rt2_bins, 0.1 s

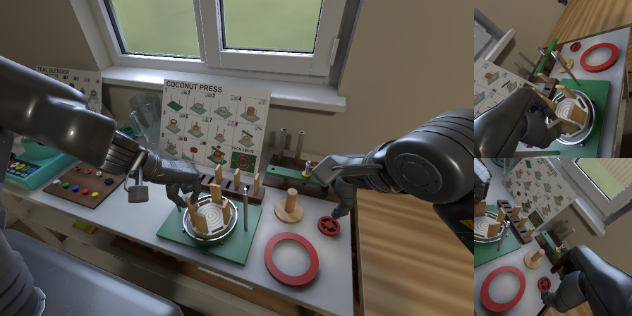R 415 -286 958, 0 0 -100, 90 44 0, 21, tips 15 22 124, 15 72 125, 6 43 74, -10 40 66, -21 39 60. L 389 26 866, 1 2 -100, -76 65 1, 0, tips 15 -34 124, 16 -55 125, 6 -44 66, -10 -41 59, -21 -41 53. Base. Camera 112 -221 1288, 71 29 -64, 35 -94 -4

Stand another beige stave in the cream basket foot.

0 128 128 128 128 128 128 198 128 128 128 128 128 128 128 128 128 128 128 128 128 128 128 128 128 127 128 128 128 255 128 128 128 128 128 128 128 128 128 128 128 128 128 128 128 128 128 128
